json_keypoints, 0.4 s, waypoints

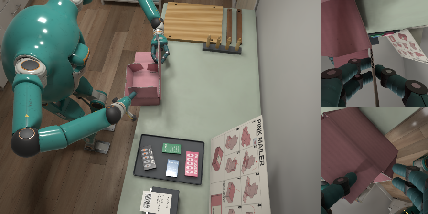R 420 -158 105, 4 74 -67, -59 -53 -61, 53, tips 0 -36 146, 12 35 147, -12 35 147. L 527 94 105, 22 -96 -19, 96 18 21, 0, tips 0 6 145, 12 -9 146, -12 -6 146. Base. Camera 692 -752 1095, -11 50 -86, 99 16 -3
{"right": {"points": [414.8, -246.2, 185.7, 441.2, -138.3, 127.3, 398.1, -176.9, 82.4], "thumb": [0.0, -35.5, 145.6], "index": [11.5, 34.9, 146.6], "middle": [-11.5, 34.8, 146.9]}, "left": {"points": [500.0, 209.3, 128.1, 536.2, 96.3, 107.4, 516.9, 92.7, 103.2], "thumb": [0.0, 6.3, 144.9], "index": [11.5, -9.4, 146.4], "middle": [-11.5, -6.1, 145.8]}, "base": [0.0, 0.0, 0.000]}

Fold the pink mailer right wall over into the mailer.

{"right": {"points": [437.7, -190.6, 208.2, 454.1, -98.0, 124.7, 441.0, -161.3, 85.9], "thumb": [0.0, -36.9, 145.7], "index": [11.5, 35.2, 146.7], "middle": [-11.5, 35.1, 147.0]}, "left": {"points": [500.1, 209.2, 125.1, 536.2, 96.4, 103.2, 517.0, 92.8, 99.1], "thumb": [0.0, -19.6, 128.3], "index": [11.5, 15.3, 132.9], "middle": [-11.5, 5.3, 141.1]}, "base": [-0.2, -0.5, -0.001]}
